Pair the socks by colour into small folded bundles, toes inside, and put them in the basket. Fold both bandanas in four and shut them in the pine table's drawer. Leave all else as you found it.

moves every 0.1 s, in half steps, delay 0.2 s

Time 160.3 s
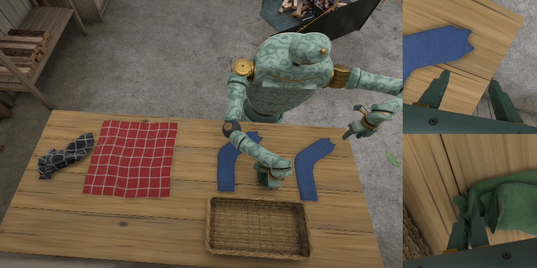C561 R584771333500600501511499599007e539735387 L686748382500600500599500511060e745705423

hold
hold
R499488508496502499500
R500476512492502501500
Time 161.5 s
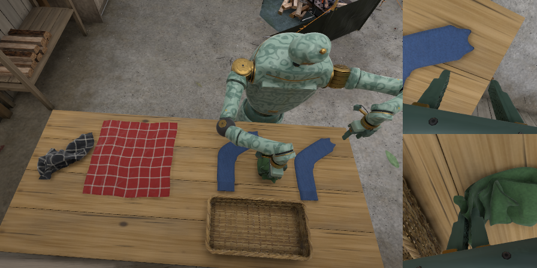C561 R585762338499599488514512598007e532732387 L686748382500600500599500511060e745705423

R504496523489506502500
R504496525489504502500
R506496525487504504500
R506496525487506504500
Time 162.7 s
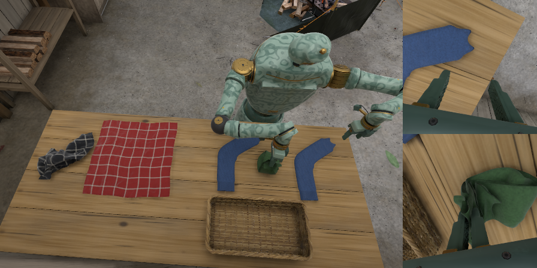C561 R588761351491594466522535591006e525729389 L686748382500600500599500511060e745705423

R505522519491506503500e506518503
R505522517491504503500e504516501
R504514513496502501500
hold
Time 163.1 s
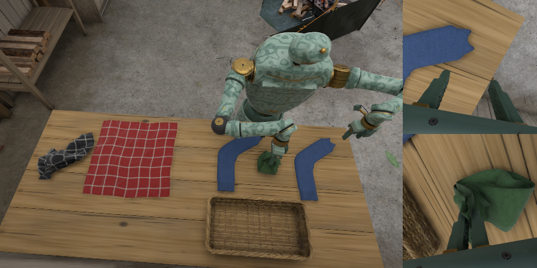C561 R589766356488591460525541588006e526732390 L686748382500600500599500511060e745705423

hold
R500500502
hold
R503504509
R507512519498502500500
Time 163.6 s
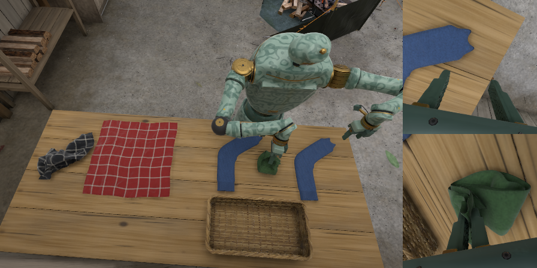C561 R589767357488591460525542587006e526732389 L686748382500600500599500511060e745705423

R508518524
R507518521500502500500
R504516515502502498500
R503516509504502499500
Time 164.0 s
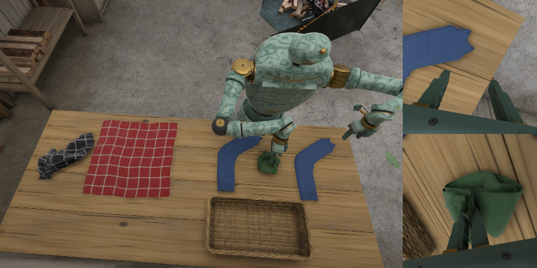C561 R590770360487590459526543587006e527733389 L686748382500600500599500511060e745705423

R501514504506502499500
R501510504507500497505
R501506504507500497500
R501502504504500499505
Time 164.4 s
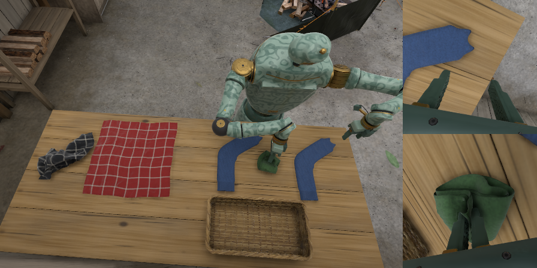C561 R591773361487592462527540587006e527734390 L686748382500600500599500511060e745705423

R501500504
R501498504502500498508
R501496506
R501496506504500499500
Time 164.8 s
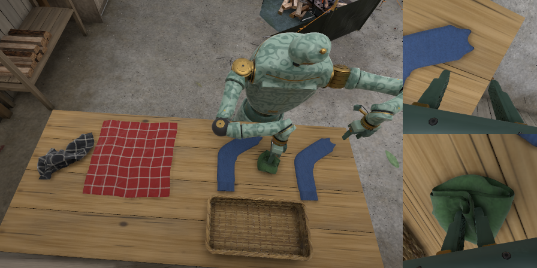C561 R591774362489593465528537589025e527735390 L686748382500600500599500511060e745705423

R501498508504500499500
R502498512507500497500
R505498519509500497500
R508498524511500498500
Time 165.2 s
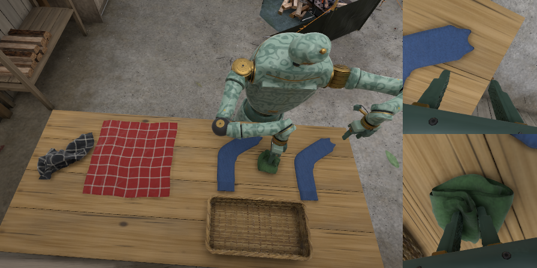C561 R592773363490594468528534590024e527735390 L686748382500600500599500511060e745705423

R509498528509500497500
R509500530509500497500
R507500530509500497500e504504501
R508498528511500498500
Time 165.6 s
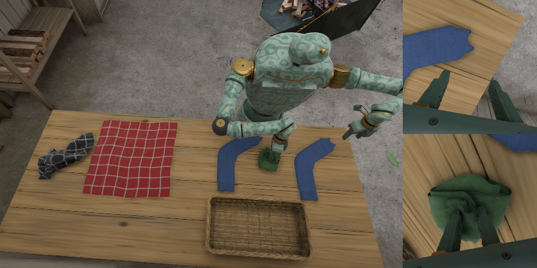C561 R593773368492596474529527592024e527732389 L686748382500600500599500511060e745705423

R507498521511500498500
R506498515509500495510
R502494511509506495500
R499488508509516495511
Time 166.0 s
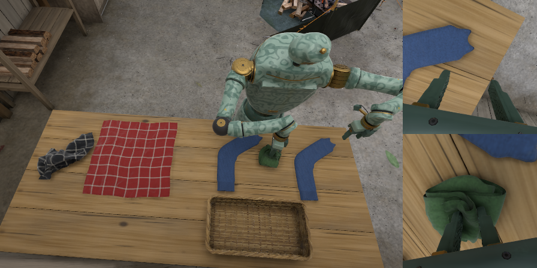C561 R594773372493598480529521593024e527732389 L686748382500600500599500511060e745705423

R495478507509522495500
R493470507507524495509
R491464507507526495500
R489460504509526495509
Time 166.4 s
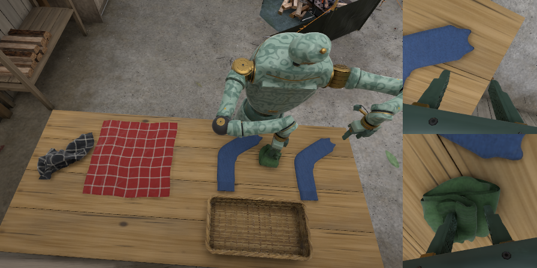C561 R594770374495599488541513590052e526727389 L686748382500600500599500511060e745705423

R487456504509524495500
R485458506509524495509e485470504
R487464508509524495500
R487472506509524495506
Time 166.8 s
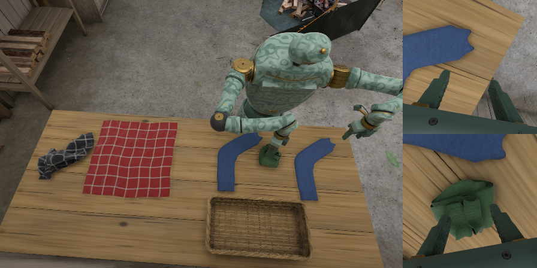C561 R592763374497600494555507583061e524720389 L686748382500600500599500511060e745705423

R486478502505524495500
R484484499502524498506
R482488497500524500500
R483490493500524500506
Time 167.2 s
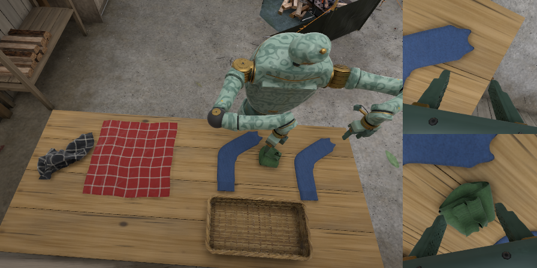C561 R589756375500600500571500571082e519714391 L686748382500600500599500511060e745705423

R480490488500524500500
R478490486500524500506
R476492486500524500500
R474494484500524500506
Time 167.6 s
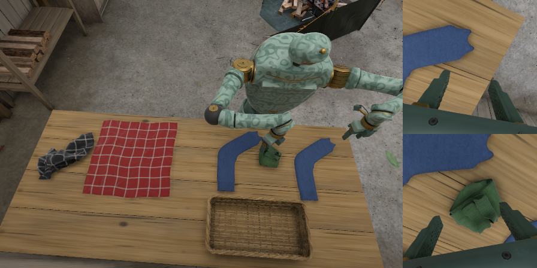C561 R585754373500600500581500559088e517712392 L686748382500600500599500511060e745705423

R473496481500524500500
R473496479500522500500e487504508
R480496485500516500500e491506505
R491498494500508500500
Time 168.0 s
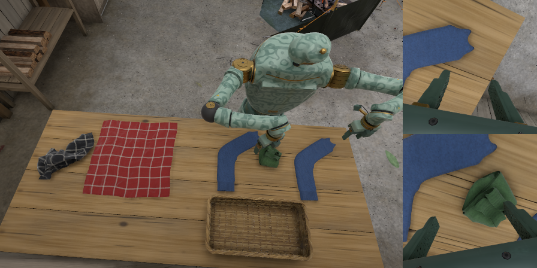C561 R580753369500600500591500542100e513710394 L686748382500600500599500511060e745705423

hold
hold
R510502502492508501500
R522504502486518500503
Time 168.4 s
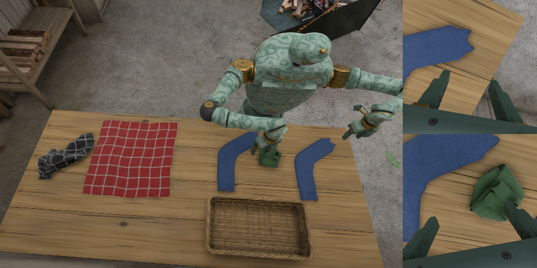C561 R578753367500600501593500537100e512710395 L686748382500600500599500511060e745705423

R526506500484522497500
R526508500484522497500
R524510502484522497500
R522510502484522499500
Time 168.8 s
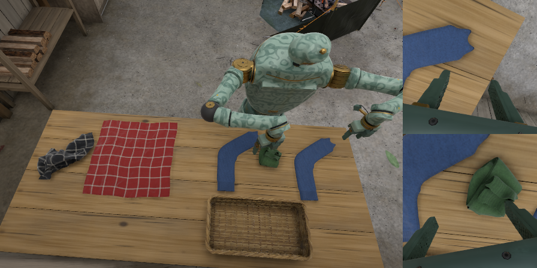C561 R581753367500600493596502527103e513709394 L686748382500600500599500511060e745705423

R520512499484522499500
R520512499486522498504
R516514501486522498500
R514516500484522497505
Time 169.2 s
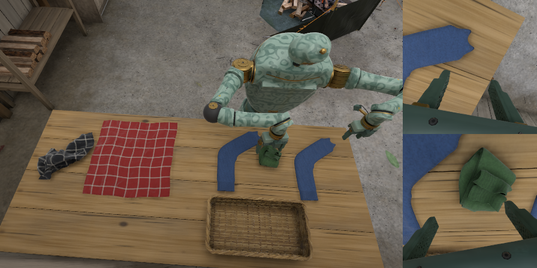C561 R586756367498598482599504511103e516709392 L686748382500600500599500511060e745705423

R514516500484522497500e515510492
R511516498484522499500
R509516497484522499500
R506518499484520497500
